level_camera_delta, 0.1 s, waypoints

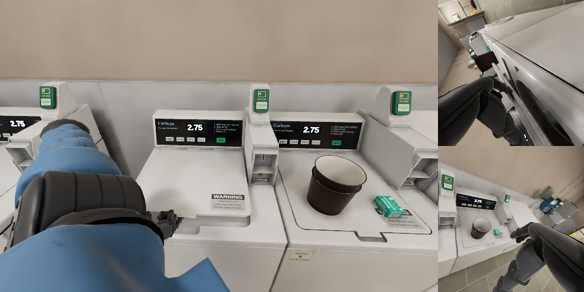R 240 14 156, 0 100 0, 80 0 59, 96, tips 17 -13 122, 29 106 124, 6 107 125, -18 107 121. L -185 563 404, -6 28 96, -99 -11 -3, 70, tips 17 13 122, 29 -102 125, 6 -44 75, -13 -40 67. Camera 635, 0 56 83, 100 0 0

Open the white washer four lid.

R500500500500500500500 L500493503501499498497t500501500i500502501m500500500r500500501
